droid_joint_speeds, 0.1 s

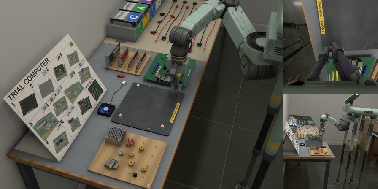R joints 65 101 -77 140 -73 91 -10, 524 33 52, 0 -1 -100, 100 -8 0, 9. Torso joints 601. Base. Camera 302 1089 936, 26 -71 -65, -94 -33 -1

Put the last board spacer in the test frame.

[0.01, -0.04, -0.12, 0.05, -0.12, -0.05, 0.02, 0.94, 0.000, 0.000, 0.000, 0.00]
